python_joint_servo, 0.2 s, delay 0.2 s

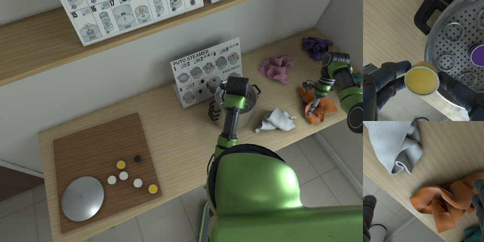R joints -4 58 21 3 -115 4, 696 -173 180, 7 0 -100, 100 0 7, 126, tips 0 -75 146, 12 74 147, -12 74 147. L joints 1 11 114 12 -93 161, 535 214 246, -11 5 -99, 92 -37 -12, 34, tips 0 26 145, 12 -25 147, -12 -25 146. Torso joints 733. Base. Camera 13 306 1131, 41 13 -90, 21 -98 -5
right.servo_j([-0.070, 1.017, 0.369, 0.050, -2.010, 0.075])
right.gripper.move(0.126)
right.move_thumb(0.000, -0.075, 0.146)
right.move_index(0.012, 0.074, 0.147)
right.move_middle(-0.012, 0.074, 0.147)
left.servo_j([0.017, 0.187, 1.992, 0.207, -1.630, 2.812])
left.gripper.move(0.034)
left.move_thumb(0.000, 0.026, 0.145)
left.move_index(0.012, -0.025, 0.147)
left.move_middle(-0.012, -0.025, 0.146)
torso.move(0.733)
base.move(0.000, 0.000, 0.000)

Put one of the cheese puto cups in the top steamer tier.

right.servo_j([-0.070, 1.013, 0.378, 0.050, -2.015, 0.075])
left.servo_j([-0.134, 0.351, 1.732, 0.148, -1.513, 2.896])
left.gripper.move(0.019)
left.move_thumb(0.000, 0.018, 0.143)
left.move_index(0.012, -0.018, 0.145)
left.move_middle(-0.012, -0.018, 0.144)
